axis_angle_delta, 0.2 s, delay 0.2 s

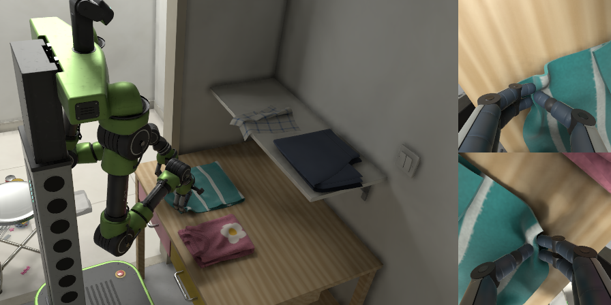R 368 -46 767, -3 -3 -100, -79 -61 4, 6, tips 0 -10 142, 12 12 144, -12 12 144. L 373 145 768, 0 0 -100, 89 -45 0, 0, tips 0 8 142, 12 -7 144, -12 -9 145. Base. Camera -274 -1381 2104, 43 69 -58, 88 -46 10

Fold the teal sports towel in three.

right position: 0.3 0.2 -0.1; gripper: 0.0; thumb: 0.0 0.6 -0.2; index: 0.0 -0.6 -0.2; middle: 0.0 -0.7 -0.1
left position: 0.0 0.0 -0.1; thumb: 0.0 -1.6 -0.8; index: 0.0 1.3 -0.6; middle: 0.0 1.4 -0.6
base: 0.0 0.0 0.0
